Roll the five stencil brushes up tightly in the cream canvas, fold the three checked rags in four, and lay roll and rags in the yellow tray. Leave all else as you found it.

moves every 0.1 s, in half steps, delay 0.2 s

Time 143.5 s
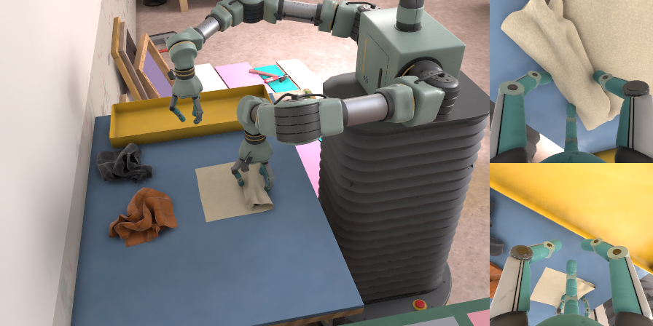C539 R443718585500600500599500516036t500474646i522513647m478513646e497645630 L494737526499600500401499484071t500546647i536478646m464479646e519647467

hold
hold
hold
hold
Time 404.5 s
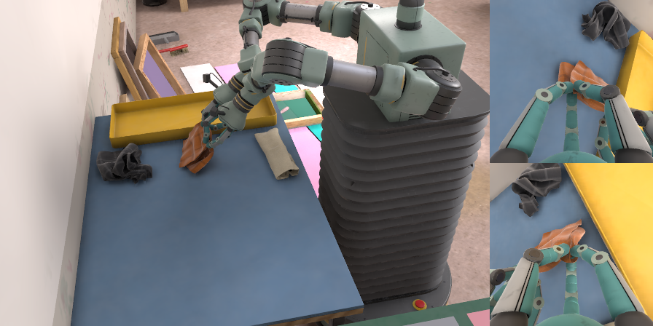C539 R457720576436576490556556561003t500488646i504503647m489506644e502657649 L461720550436576490426443537003t500513646i504498647m489495646e515632503

R538526505502500488500 L538524505501500489500
R538526505502500488500 L538524505502500488500
R538524505502500488500 L538524505502500488500
R538524505503500486500 L538526505503500486500
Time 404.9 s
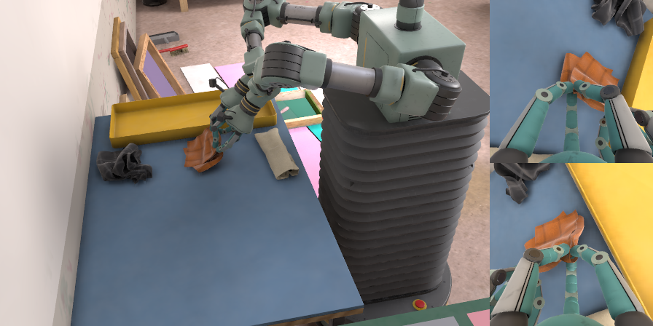C539 R464725577441580490560551562003t500488646i504503647m489506644e503658650 L468725551441580490423448536003t500513646i504498647m489495646e514634503

R538524505504500484500 L539524503504500484500
R538524505503500481500 L537524504503500481500
R538522502503500481500 L537524504503500481500
R533520502502500483500 L532520504503500481500
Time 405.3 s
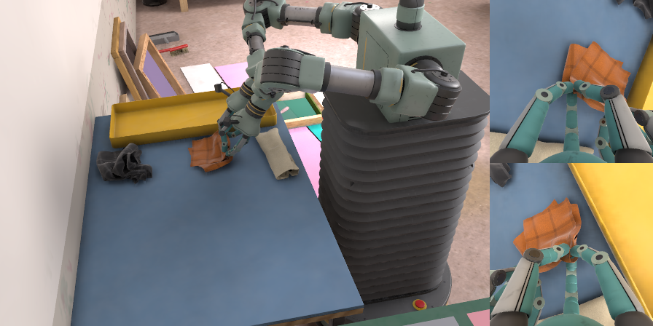C539 R471730578448585491564545563003t500488646i504503647m489506644e503660651 L475730552448585492419454535003t500513646i504498647m489495646e513636502

R529516502503500486500 L529516502503500486500
R521512503502500488500 L522512501502500488500
R518508501 L518510501502500492500
R511504501500500496500 L511504501
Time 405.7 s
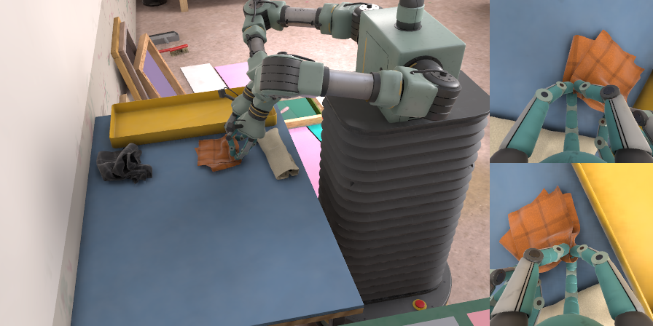C539 R477734579458590493568537563003t500488646i504503647m489506644e503662651 L481734553458591493414463535003t500513646i504498647m489495646e513639501

hold
R503498499
hold
hold
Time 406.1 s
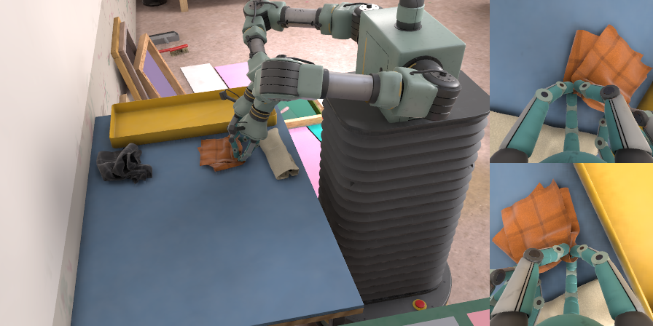C539 R479736580461592493570534563003t500488646i504503647m489506644e503663651 L483736554461592494413465534003t500513646i504498647m489495646e512641500

hold
Rm516491490 L504498497t500484491m521511486
R504496500t500510494i487492489m510494494 L504496497t500490495i486507489m514507491
Rt500497499i504502497m499500500 L505494496t500502498i503497496m501499497
R505494503t500489501i515508500m491505503 L505494496t500510500i515490499m491494500
R505492503t500487501i517510501m489506503 L507494495t500512501i518489500m489493501
R505492503t500491501 L507492495t500509502i515491502
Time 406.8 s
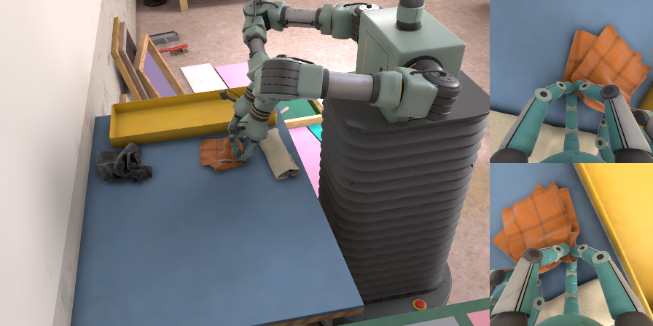C539 R479736580462592493570534563005t500488645i505503646m489507644e503663651 L483736554461592494413465534004t500513645i504498646m489494645e513640500

R505492503i506504501m496502501 Lt500503501i507496501m495498501
R505492503i502501500 L505492496i502499501m499500500
R505490503 L505492496
L507490495
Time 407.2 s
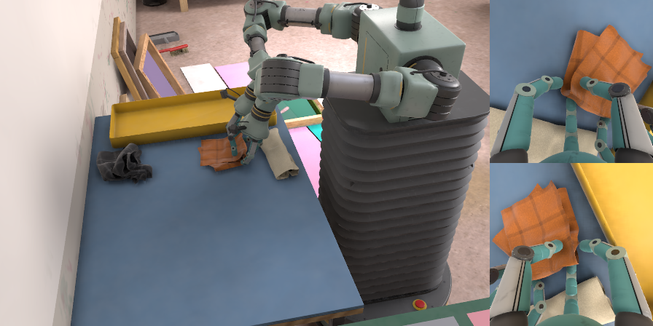C539 R479735581462592493570534563032t500476646i521512647m479512647e503662652 L484735553461592494413465534033t500524647i521488646m479488646e513640499

R504492502 L507492495
R505492503 L507492495
R505492503
R504492502 L505492498
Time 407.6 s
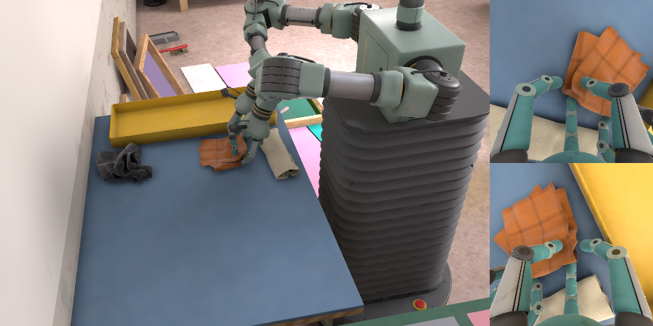C539 R480734581462592493570534563033t500476646i521512646m479512647e504661652 L484734552461592494413465534033t500524647i521487647m479488646e513639499

L504494497
R504494500 L504494497
hold
R503496499
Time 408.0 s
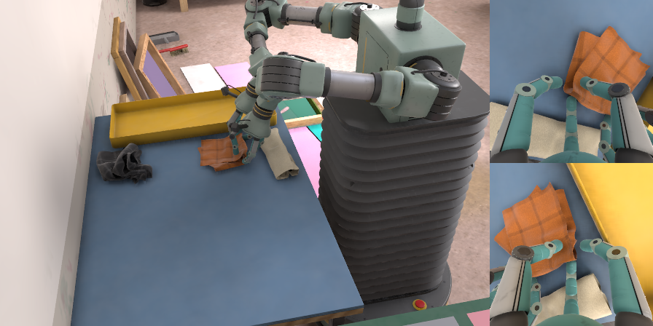C539 R480733582462592493570534563033t500476646i521512646m479512647e504661653 L485733552461592494413465534033t500524647i521487647m479488646e513638498

hold
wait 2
R504490500 L505490498
R506480501 L507480495
R510466503 L511466492
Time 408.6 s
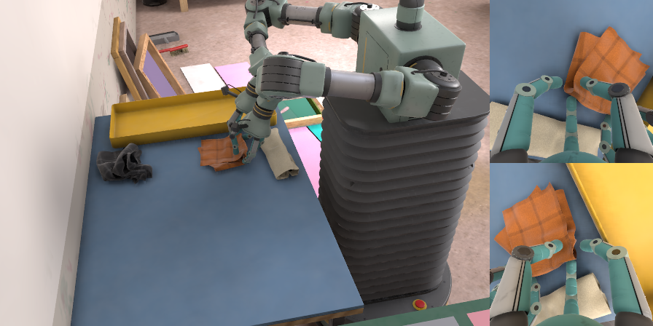C539 R480733582462592493570534563033t500476646i521512646m479512647e504661653 L485733552461592494413465534033t500524647i521487647m479488646e513638498

R511458506501500498500 L512458486499500497500e510466482
R507454508502502496500 L513454475501500494500e513464473
R503456511501502494500 L511456463500500491500
R499464513501504489500 L511464451502500488500
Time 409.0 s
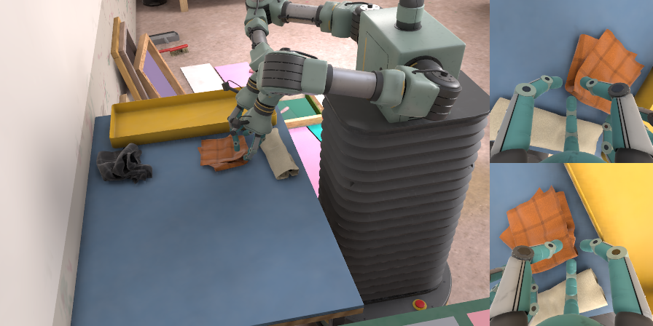C539 R481729583462592493570533563033t500476646i521512646m479512647e505658654 L486729551462592494413466534033t500524647i521487647m479488646e514634497

R497470514502504488500 L508470443503500486500
R492476514502504488500 L506476439501500485500
R493478512501504487500 L506478439501500485500
R494480511500504488500 L507482447501500485500
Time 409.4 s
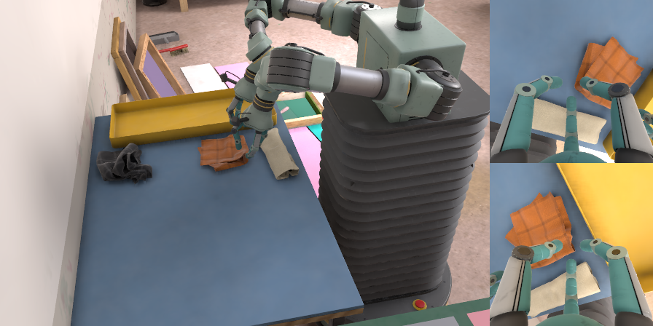C539 R481722585467594495573529562033t500476646i521512646m479512647e506653657 L488722543468595495410471534033t500524647i521487647m479488646e517629488

R497482510500504491500 L506484455502500488500
R498486508501502494500e501486498 L505488466500500491500
R499490506 L503490474501500494500
R499492502502500496500 L502492483
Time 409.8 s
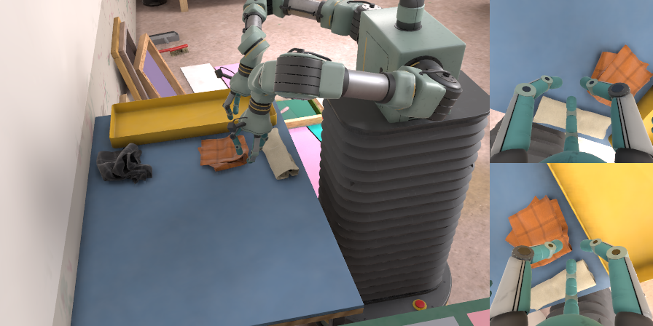C539 R480719587473596496576524561033t500476646i521512646m479512647e507651658 L489719535476597496408479534033t500524647i521487647m479488646e520627477

hold
hold
R503498499 L503498499
hold
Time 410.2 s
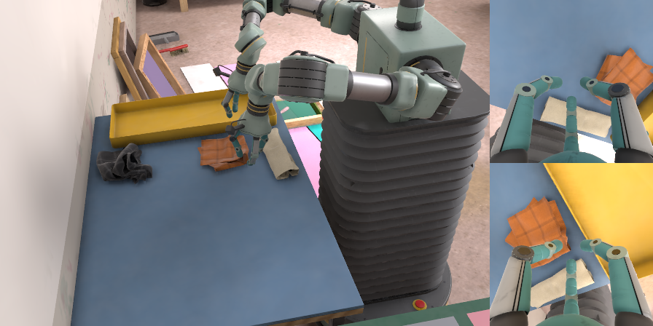C539 R480718588476597497577521560033t500476646i521512646m479512647e507649658 L489718530479598497408482534033t500524647i521487647m479488646e521626474

R501498498t500496500i504502500m496502500
R491496491497504501500t500487500i511506500m489507500
R480494482496506503500t500480500i518510500m482510500
R462492470494508506500t500482500i517510500m483510500
R448492462493510508500t500489500
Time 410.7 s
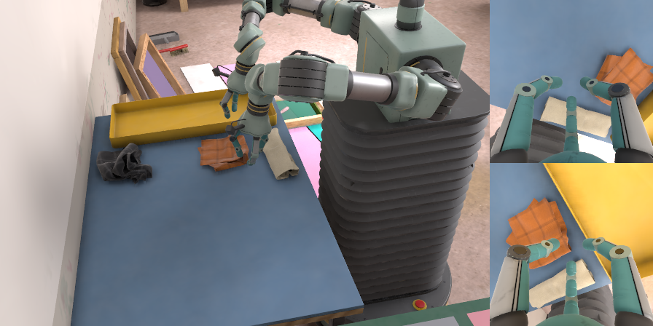C539 R479718588476597496578521559048t500467647i527516647m472516647e507649658 L489718530479598496408482534033t500524647i521487647m479488646e521626474

R435490453491514509500i505503500
R429488447489516508500
R425488445489516508500
R425488445488516509500
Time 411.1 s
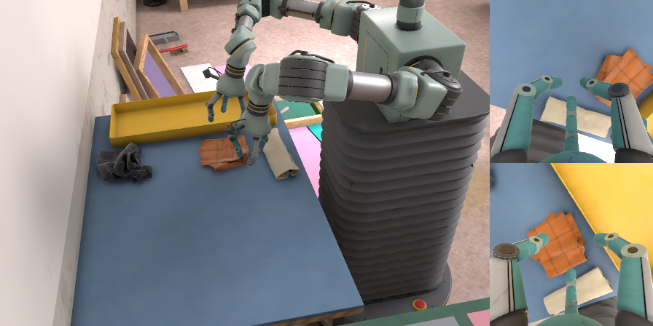C539 R470717582472596494580526554079t500453647i541524647m459524647e504650653 L489718530479598496408482534033t500524647i521487647m479488646e521626474

R424490447488516509500
R422492446488516509500
R422496446490516510500
R422504446490514510500
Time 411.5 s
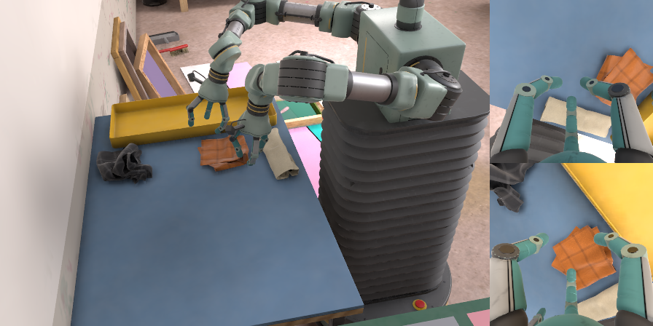C539 R454715571467594490584534542080t500452647i541524647m458524647e500652644 L489718530479598496408482534033t500524647i521487647m479488646e521626474

R424512447489514512500
R423518449489514512500
R425522450491512513500
R424520451491512513500
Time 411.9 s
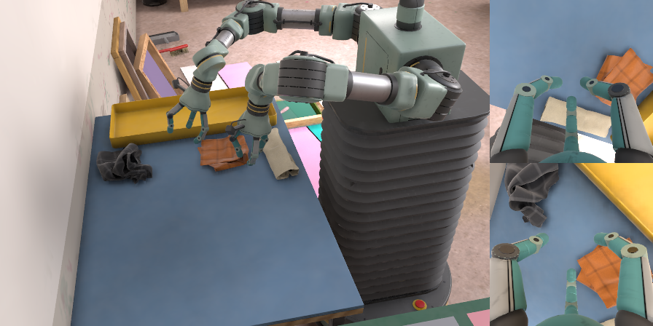C539 R439717562460591487585542532080t500452647i541524647m458524647e496656633 L489718530479598496408482534033t500524647i521487647m479488646e521626474

R424520451491512513500
R427520451489512512500
R434518454489510512500
R443514462490508510500
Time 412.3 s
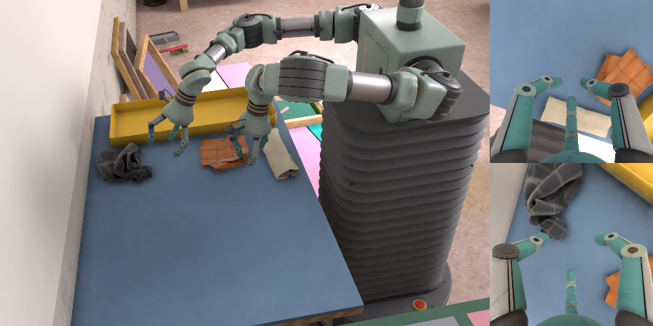C539 R427720554454588486584548524080t500452647i541524647m458524647e494662620 L489718530479598496408482534033t500524647i521487647m479488646e521626474

R456508471492506510500
R469506481494506506500
R485502490
hold
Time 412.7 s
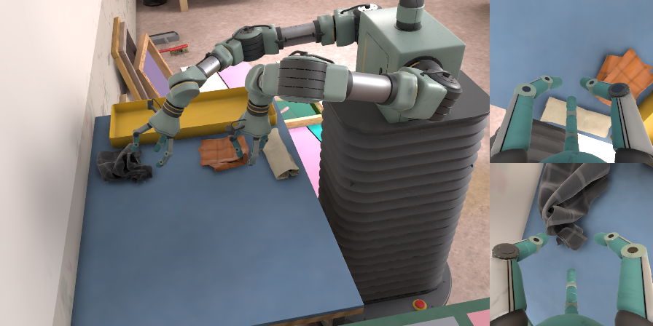C539 R414724546448584483582555515080t500452647i541524647m458524647e494667608 L489718530479598497408482534033t500524647i521487647m479488646e521626474

R501498498
hold
hold
R504500502t500504500i496498500m504498500
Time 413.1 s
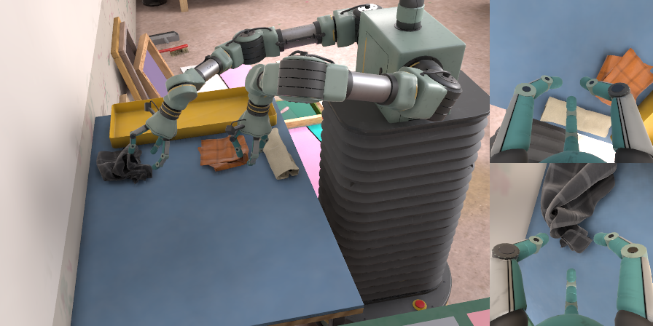C539 R412724545447583483582556514080t500452647i541524647m458524647e494668605 L489718530479598497408482534033t500524647i521487647m479488646e521626474

R503502504t500512500i490494500m510494500
R502506505t500512500i490494500m510494500
R502510505t500512500i489494500m511494500
R502514505502500501500t500511500i490494500m511494500
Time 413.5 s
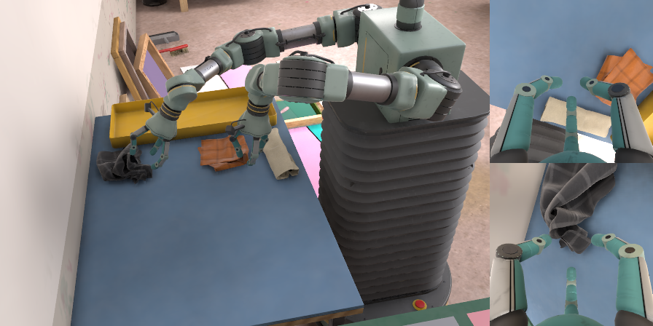C539 R412725545447583483582556514066t500460647i535521647m464521647e494669605 L489718530479598497408482534033t500524647i521487647m479488646e522626474

R501516507t500505499i494496498m507496498
R499516506t500502500i498499500m503498500
R499516506t500504499i495497499m505497499
R500516504t500511497i488493496m513493496
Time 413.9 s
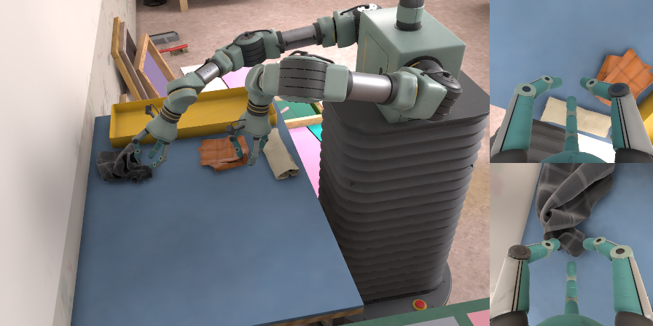C539 R412728546447583484582556514043t500471646i526515646m474515647e494670605 L489718530479598497408482534033t500524647i521487647m479488646e522626474

R498516504t500502499i497499499m503498499
R499518502t500497501i503502501m497502501
R497516501t500495502
R500514500
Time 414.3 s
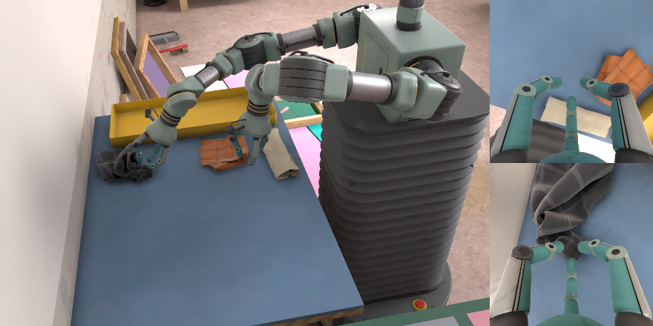C539 R411732547446583484582556514028t500476645i519511644m482511645e495672604 L489718530479598497408482534033t500524647i521487647m479488646e522626474

R500512500
R502510501
R502506501
hold
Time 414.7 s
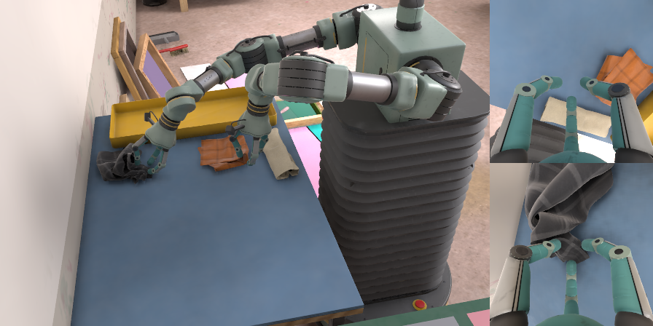C539 R410735547446583484582556514038t500473646i523514646m477513646e495674602 L489718530479598497408482534033t500524647i521487647m479488646e522626474

hold
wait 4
R505496503
hold
hold
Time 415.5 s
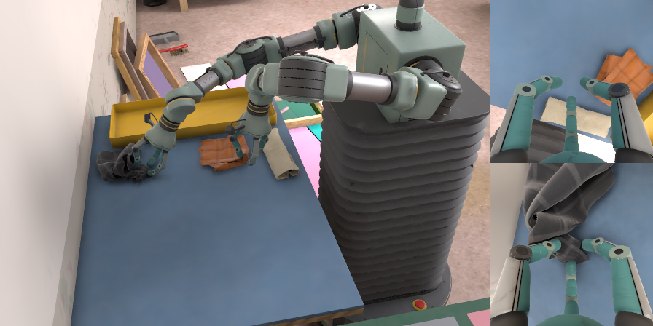C539 R410736547446583484582556514038t500473646i523514646m477513646e495675601 L489718530479598497408482534033t500524647i521487647m479488646e522626474

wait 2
R504498502
hold
R504500500
R504500500
hold
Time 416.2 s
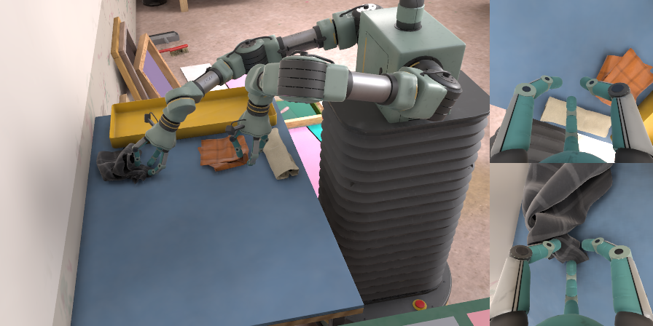C539 R410736547446583484582556514038t500473646i523514646m477514646e495675602 L489718530479598497408482534033t500524647i521487647m479488646e522626474

hold
hold
R504498500t500505500i497498500m504498500
R506500501
R507500499t500505500
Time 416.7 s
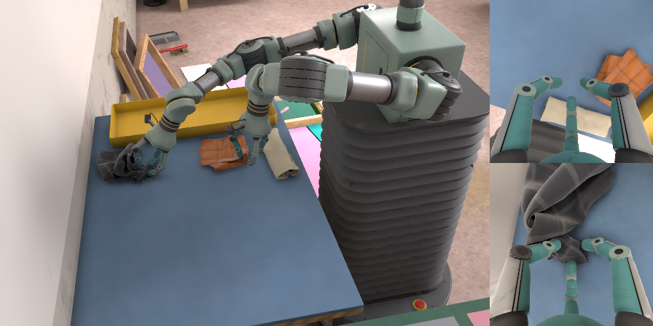C539 R410736547446583484582556514038t500473646i523514646m477513646e496676601 L489718530479598497408482534033t500524647i521487647m479488646e522626474

R507500499t500505500i497498500m504498500
R507500499t500505500i497499501m504498500
R507500499t500505500i497499501m504498500
R507500499t500505500i496499500m504498500
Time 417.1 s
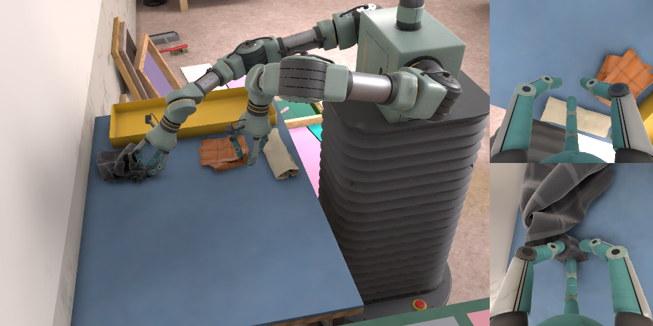C539 R410737547446583484582556514027t500480646i520511646m482511646e496676602 L489718530479598497408482534033t500524647i521487647m479488646e522626474

R507502499t500505500i496499500m504498500
Rt500505500i496499500m504498500
R507500499t500505500i497499501m504498500
R507500499t500505500i497499501m504498500
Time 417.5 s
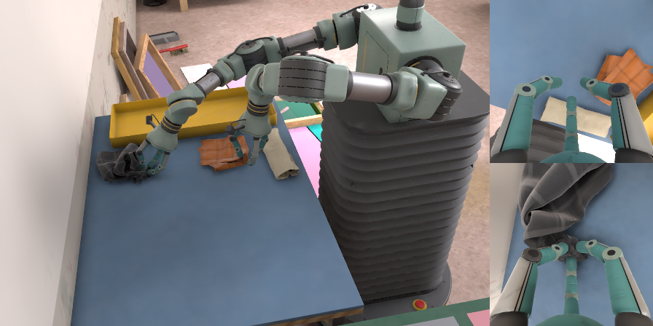C539 R411737547446583484582556514015t500486647i515508646m486508646e496676602 L489718530479598497408482534033t500524647i521487647m479488646e522626474

R507500499t500505500i496499500m504498500
R507502499t500505500i495499500m504498500
Rt500506499i495499500m505497500
R507502499t500502499i495498500m505497500
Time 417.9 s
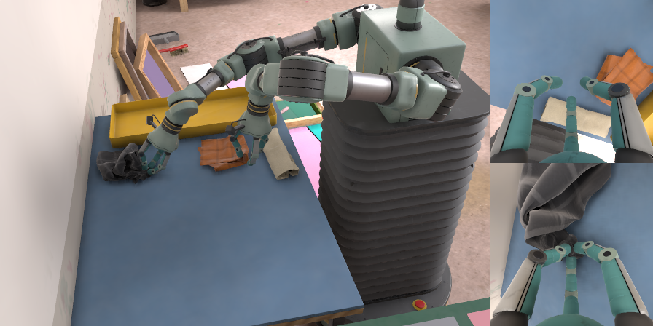C539 R411737546446583484582556514007t500491647i512506647m489506647e496676602 L489718530479598497408482534033t500524647i521487647m479488646e522626474

R507502499i494498499m504498499
Ri493498499m502499498
Ri492498499
Rt500506497i494499497m506497497
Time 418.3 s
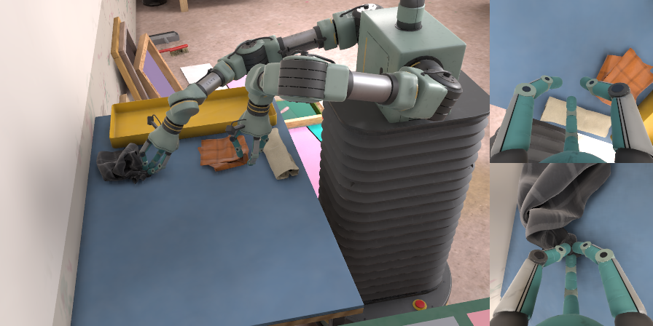C539 R412737546446583484582556514005t500490648i511504648m490505648e496676603 L489718530479598497408482534033t500524647i521487647m479488646e521626474

R505500498t500511495i488495492m514493493
Rt500515492i482492487m521490488
Rt500517490i480491485m523489485
Ri480492487
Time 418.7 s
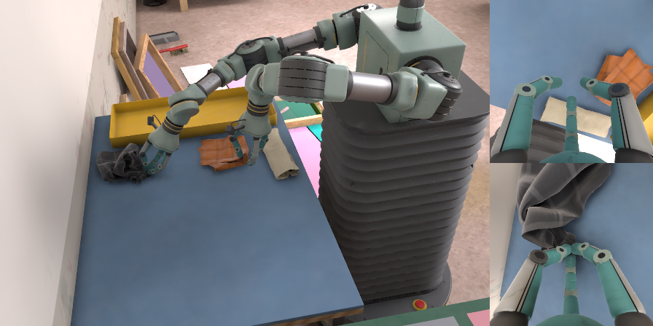C539 R412738546446583484582556514002t500492647i508502647m490504647e496676603 L489718530479598497408482534033t500524647i521487647m479488646e521626474

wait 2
R506494501
R509490500
R511482501
R513476501
R516470500
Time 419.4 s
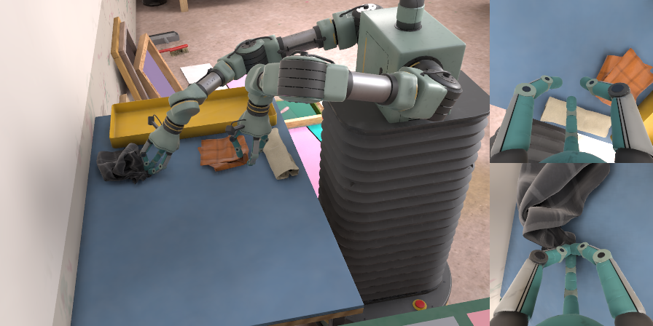C539 R413737546446583484582556514001t500492647i507500646m491504647e495676603 L489718530479598497408482534033t500524647i521487647m479488646e522626474

R519468499
R519468499
R518468501
R516470500
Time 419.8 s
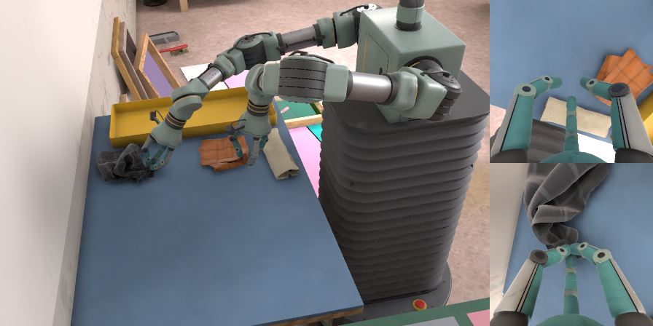C539 R415732546446583484582556514001t500493647i507500646m491504647e495673606 L489718530479598497408482534033t500524647i521487647m479488646e522626474

R514474499
R512478500
R509484500
R506490501
